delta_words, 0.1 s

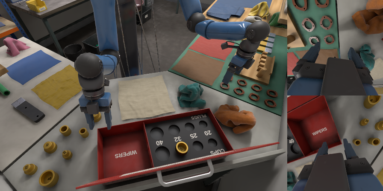R -166 498 275, 1 93 -38, -100 0 0, 53. L 417 520 547, 0 100 0, -77 0 -64, 94. Base. Camera 625, -1 77 64, 100 2 0

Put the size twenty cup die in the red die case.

R left 49 down 4 away 10 cw 3 L right 0 B500500500
